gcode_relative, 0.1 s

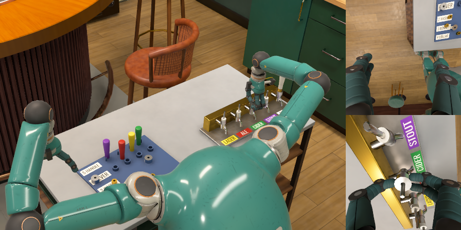R 499 -526 91, 3 -2 -100, -98 17 -4, 24, tips 0 -22 130, 12 18 130, -12 19 130. L 276 421 307, -1 -1 -100, 0 -100 1, 126, tips 0 75 145, 12 -74 147, -12 -74 147. Base. Camera -745 634 1335, 67 -41 -62, -50 -87 4

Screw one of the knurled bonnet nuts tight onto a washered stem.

T1 G91 G1 X-0.4 Y0.1 Z-0.1 A0.5 B-0.2 C-11.9 S8.5
